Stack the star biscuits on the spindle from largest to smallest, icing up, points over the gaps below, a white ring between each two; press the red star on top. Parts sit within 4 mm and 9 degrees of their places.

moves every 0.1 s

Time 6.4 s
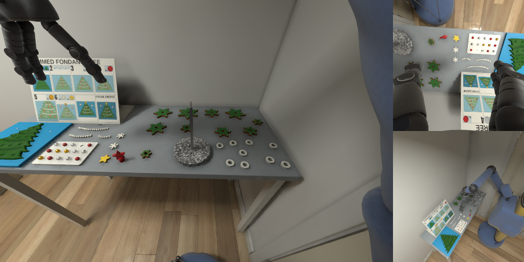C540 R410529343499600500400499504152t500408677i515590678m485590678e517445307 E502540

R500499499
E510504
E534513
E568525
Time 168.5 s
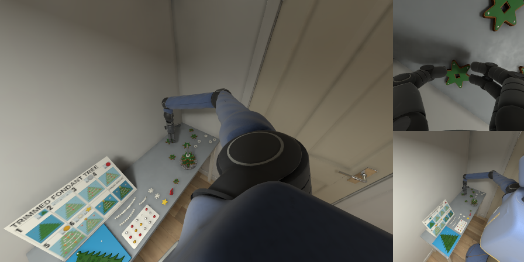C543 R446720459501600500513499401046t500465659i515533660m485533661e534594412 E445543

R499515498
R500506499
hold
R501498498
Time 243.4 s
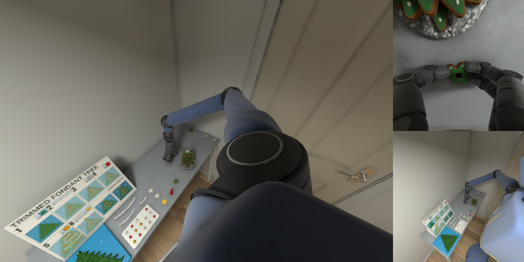C543 R451726412500600499443499418030t500472658i515521658m485528660e547590412 E445543

R501497499i500498500
R500496499
R500495499
R500495499
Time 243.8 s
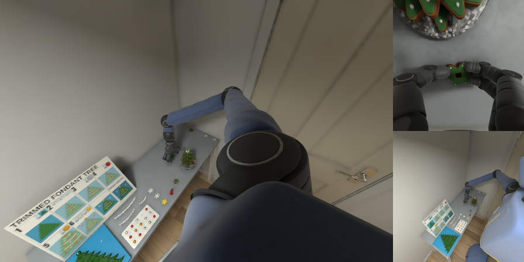C543 R451725412500600499443499418030t500472658i515521659m485528660e548590412 E445543

R500494499
R500492498
R500487498
R500480497
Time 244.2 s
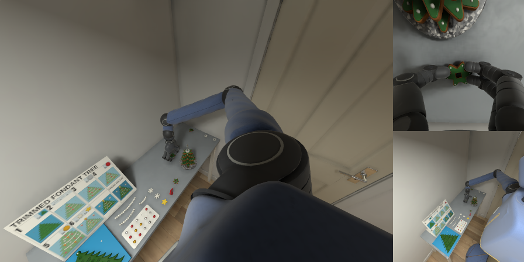C543 R451721412500600500443499418030t500472658i515521659m485528660e549589412 E445543

R499468494500501500500
R500458492500502500500
R502450491500503500500
R505445491500504499500e512479502
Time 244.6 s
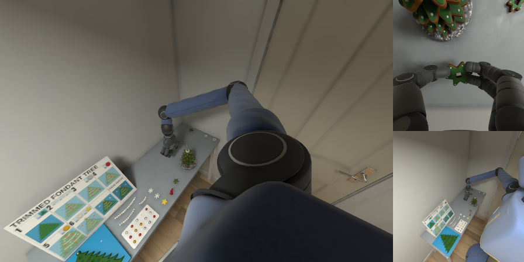C543 R452703409499600500440499420030t500472658i515521659m485528660e553583412 E445543

R512439490500505499500e518474501
R518434490500505499500e526473499
R529436491499506499500e533473496
R538441492499506499500
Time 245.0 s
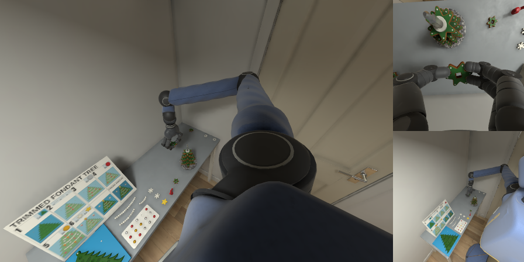C543 R461676406499600500433500425030t500472658i515521659m485528660e564571412 E445543

R545455491499504499500
R546469488499503499500
R536484488
R523493489
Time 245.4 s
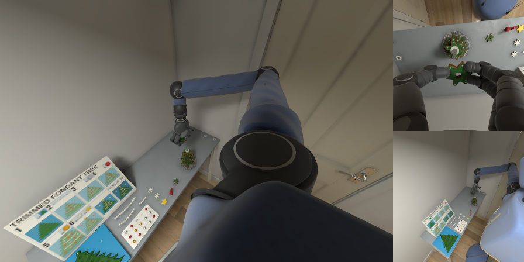C543 R476665402499600500431499428030t500472658i515521659m485528660e581563406 E445543

R510499493t500506498i500498499m500493499
hold
hold
hold
